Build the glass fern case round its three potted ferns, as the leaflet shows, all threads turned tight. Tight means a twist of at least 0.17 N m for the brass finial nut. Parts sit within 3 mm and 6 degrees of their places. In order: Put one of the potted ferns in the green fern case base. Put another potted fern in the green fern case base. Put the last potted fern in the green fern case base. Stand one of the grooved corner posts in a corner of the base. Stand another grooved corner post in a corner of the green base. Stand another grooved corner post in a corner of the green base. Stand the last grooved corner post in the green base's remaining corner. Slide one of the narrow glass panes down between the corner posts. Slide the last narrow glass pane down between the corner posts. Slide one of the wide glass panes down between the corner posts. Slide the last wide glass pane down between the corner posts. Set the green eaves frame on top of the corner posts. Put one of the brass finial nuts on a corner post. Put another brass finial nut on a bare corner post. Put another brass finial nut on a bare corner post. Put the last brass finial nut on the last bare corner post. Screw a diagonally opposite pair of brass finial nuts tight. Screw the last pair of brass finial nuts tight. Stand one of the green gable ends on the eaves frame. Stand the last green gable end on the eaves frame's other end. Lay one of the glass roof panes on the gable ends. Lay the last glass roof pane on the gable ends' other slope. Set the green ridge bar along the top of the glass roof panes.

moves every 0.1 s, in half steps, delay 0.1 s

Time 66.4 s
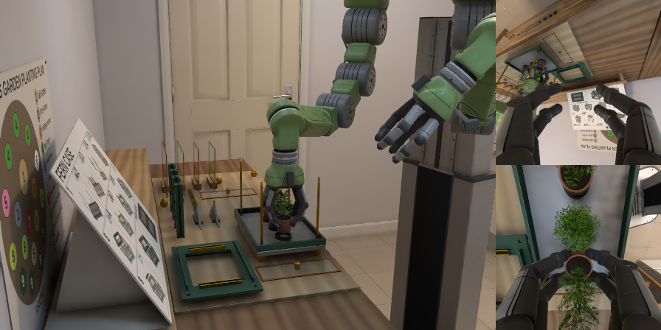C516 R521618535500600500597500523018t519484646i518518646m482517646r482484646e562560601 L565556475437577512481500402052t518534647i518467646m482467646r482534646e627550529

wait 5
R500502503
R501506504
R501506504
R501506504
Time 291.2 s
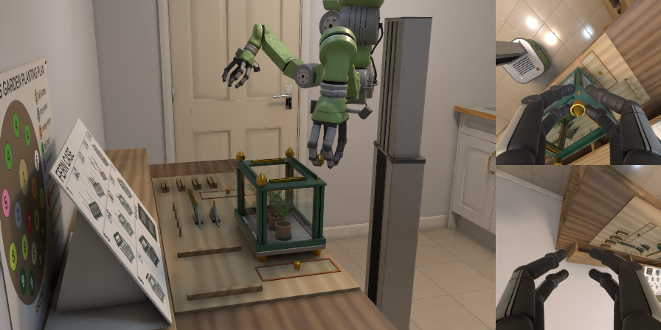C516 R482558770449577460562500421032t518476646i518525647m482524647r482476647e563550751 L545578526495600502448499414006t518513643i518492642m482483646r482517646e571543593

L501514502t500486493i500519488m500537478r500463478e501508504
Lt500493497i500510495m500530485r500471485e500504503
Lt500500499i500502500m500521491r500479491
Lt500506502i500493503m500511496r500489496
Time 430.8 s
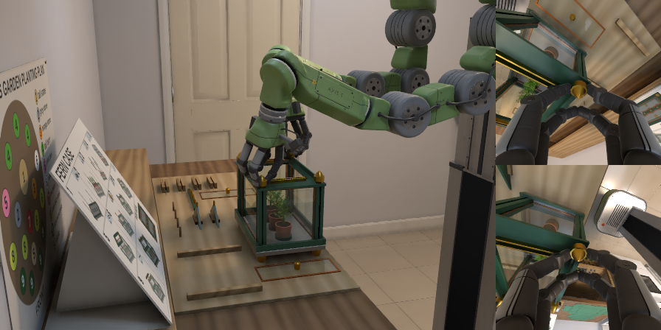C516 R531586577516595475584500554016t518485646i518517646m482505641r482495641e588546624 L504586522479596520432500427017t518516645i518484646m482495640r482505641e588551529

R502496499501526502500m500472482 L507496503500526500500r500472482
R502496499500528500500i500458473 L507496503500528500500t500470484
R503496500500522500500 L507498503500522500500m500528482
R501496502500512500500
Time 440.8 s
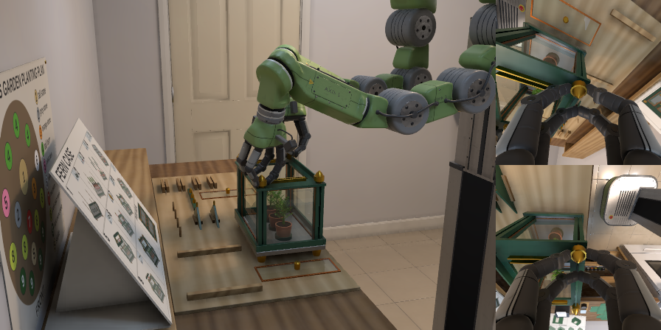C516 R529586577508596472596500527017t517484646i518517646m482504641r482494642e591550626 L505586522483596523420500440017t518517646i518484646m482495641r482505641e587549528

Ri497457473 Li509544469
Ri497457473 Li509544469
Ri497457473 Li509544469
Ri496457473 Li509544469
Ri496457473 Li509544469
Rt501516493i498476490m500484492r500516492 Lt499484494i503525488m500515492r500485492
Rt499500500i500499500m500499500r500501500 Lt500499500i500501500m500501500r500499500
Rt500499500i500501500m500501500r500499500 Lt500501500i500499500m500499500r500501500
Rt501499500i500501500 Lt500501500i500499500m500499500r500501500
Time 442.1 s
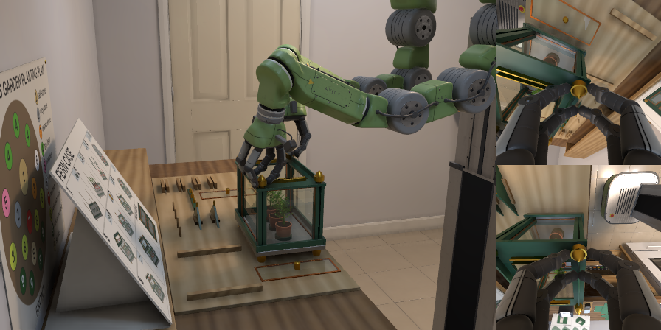C516 R529585577507596472597500524024t517480646i518521646m482508642r482491642e591551626 L505586522483596524419500441024t519521646i518481646m482492642r482508642e586549528

Rt501497500i500503500m500513503r500489503 Lt499503500i500494500m500488503r500512503
Rm500508502r500493502 Lt500499500i500495500m500492502r500508502
Rm500505502r500495502 Li500495501m500495502r500505502
Rr500497501 Li500495501
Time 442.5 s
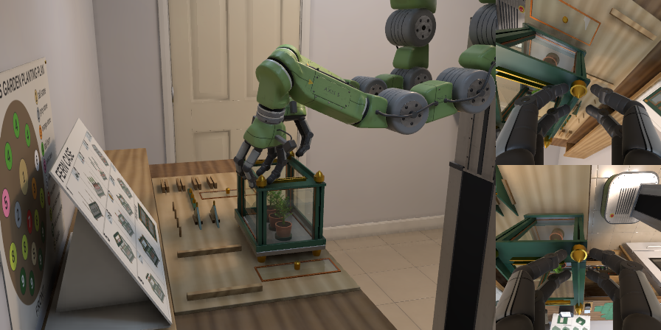C516 R529585577507596472597500524032t518476646i518524646m482522646r482479646e591551626 L504586522483596524419500441031t518524646i518477646m482478645r482522646e587549528

Rt500500501
Rm500501500 Li500495501
R503496500 L506486501
R503490500 L507466500i500494502
R504486502 L524452485500496503500i500498501
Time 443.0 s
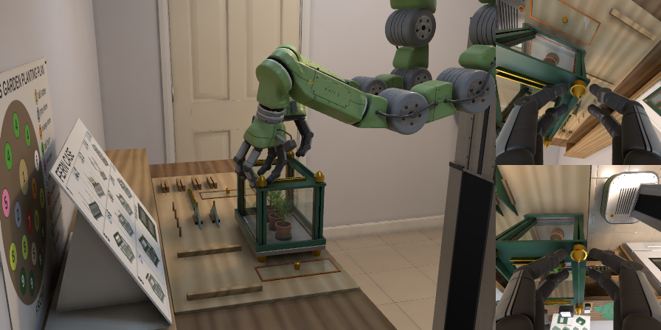C516 R529585577507596472597500524032t518476647i518524646m482524647r482476646e591550626 L505584522483596524419500442034t519524646i518474646m482476646r482524647e586547528

R504486502 L550452467502492506500i500502500
R503482500 L571458452506488508500i500504499
R503472500 L580460443508482511500
R503466500 L582460442511478512500
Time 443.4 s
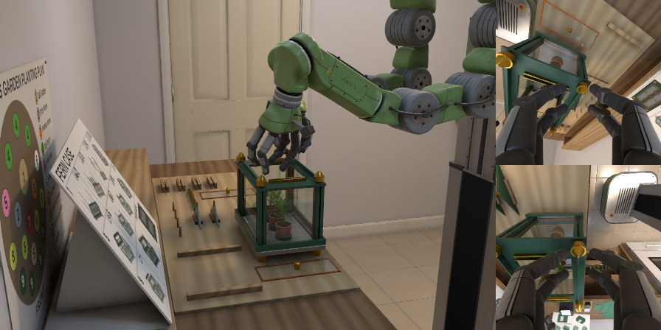C516 R529581577507596472597500524032t518476647i518524646m482524647r482476646e590548625 L515574515476594524424497436033t519524646i518475647m482476646r482524647e598550525

R501464502 L582460442513476515500
R501468502 L580462443514474517500
R501476502 L580464443516474516500
R502486503 L581462445516476516500
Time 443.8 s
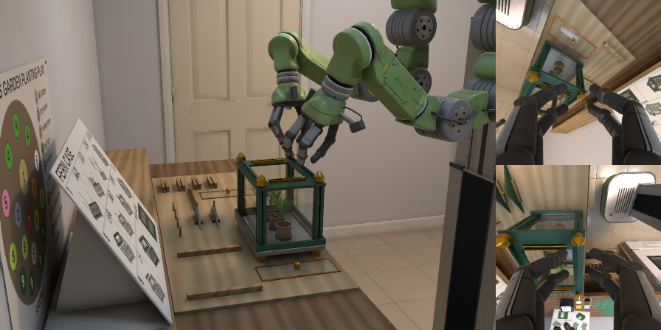C516 R529575577507596472597500524032t518476647i518524646m482524647r482476646e589544625 L532566502459587526438494422032t519524646i518476646m482476646r482524647e614553521

L581462445515476514500
L575464447515480511500
L567468453513484511500
L557478460510490507500
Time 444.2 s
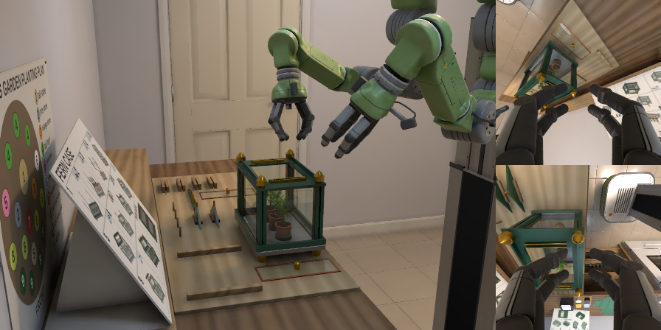C516 R530573577507596472597500524032t518476647i518524646m482524647r482476646e589543625 L548558490446579528452498412032t519524646i518476646m482476646r482524647e626552519

L547492469505494504500
L531506481504496502500
L514516492e510504503
L504514499e503504505
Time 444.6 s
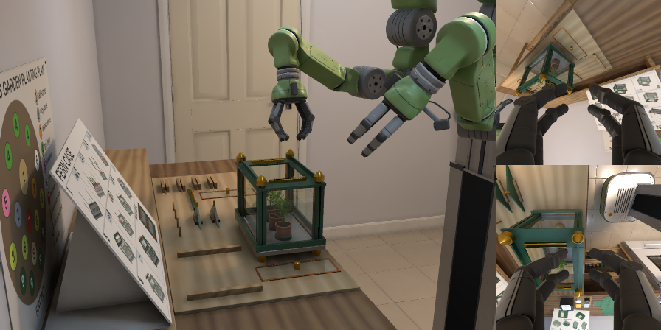C516 R529573577507596472597500524032t518476647i518524646m482524647r482476646e589543625 L556557484442576528456500410032t519524646i518476646m482476646r482524647e630552519

L502506503e500502503
Le498502501
hold
hold
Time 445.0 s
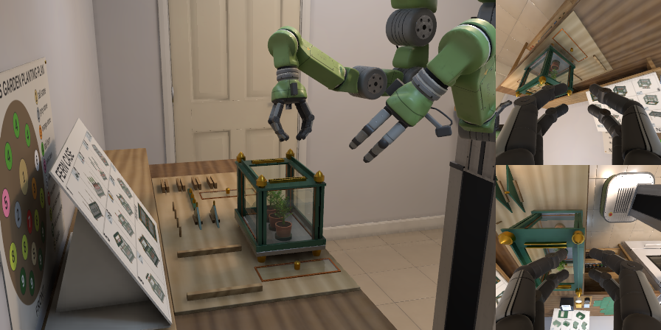C516 R529573577507596472597500524032t518476647i518524646m482524647r482476646e589543625 L556559484442576529456500410032t519524646i518476646m482476646r482524647e630552519

hold
hold
hold
R501500504
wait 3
B502499505
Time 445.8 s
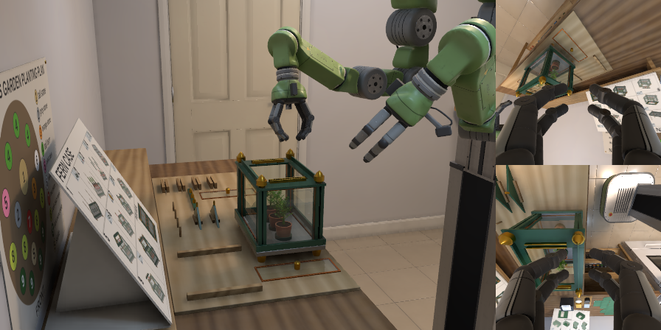C516 R529574577507596472597500524032t518476647i518524646m482524647r482476646e589543625 L556559484442576529456500410032t519524646i518476646m482476646r482524647e630552519

B508494518
B515488536
B522484551
R493502505 B526482559
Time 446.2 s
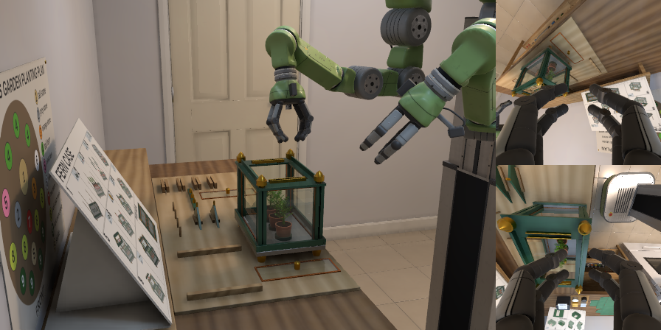C516 R527573569509596473595500531032t518476647i518524646m482524647r482476646e584543623 L561559478440576524463500407032t519524646i518476646m482476646r482524647e631552520

B526481559
B523483553
B516488539
B508494520
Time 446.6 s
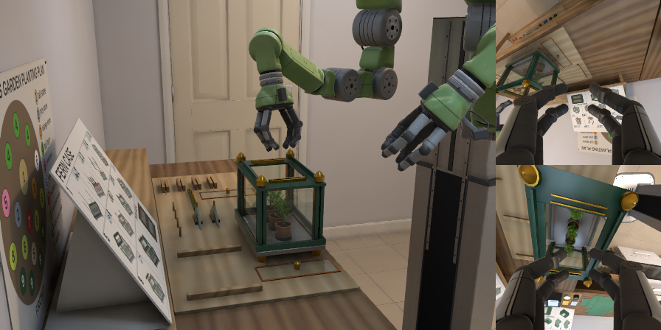C516 R519574552515596475588499548032t518476647i518524646m482524647r482476646e567543613 L568559468437577513480500402032t519524646i518476646m482476646r482524647e633552521

hold
hold
hold
hold
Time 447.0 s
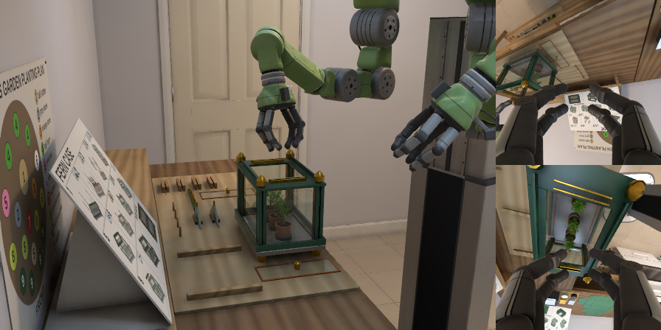C516 R522573551514596475588500548032t518476647i518524646m482524647r482476646e566543613 L572559468436576513481500402032t519524646i518476646m482476646r482524647e633552521

L491502501499500498500
L492500503
hold
hold
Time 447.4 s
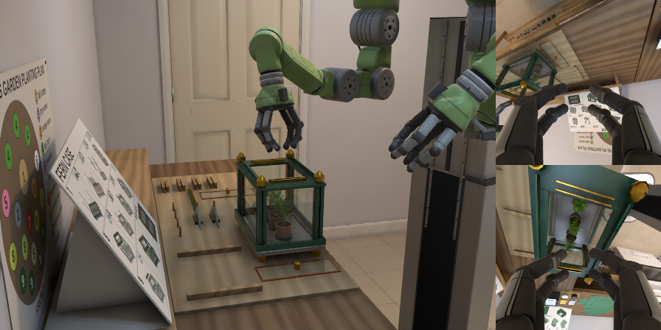C516 R520574550514596475588499548032t518476647i518524646m482524647r482476646e566543613 L570559468437577512481500402032t519524646i518476646m482476646r482524647e633552521

hold
hold
hold
hold
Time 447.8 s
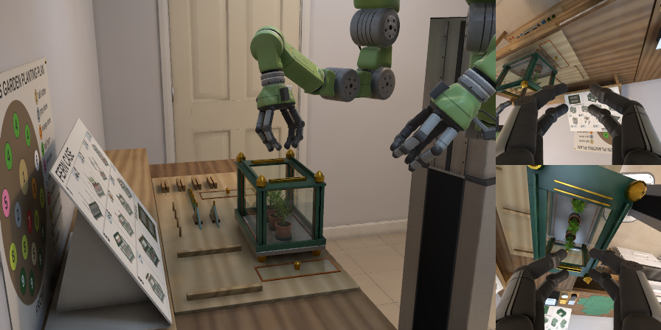C516 R521573551514596475588500548032t518476647i518524646m482524647r482476646e566543613 L571559468437576512481500402032t519524646i518476646m482476646r482524647e633552521

hold
hold
hold
R484498519t500502500i500499500m500499500r500501500
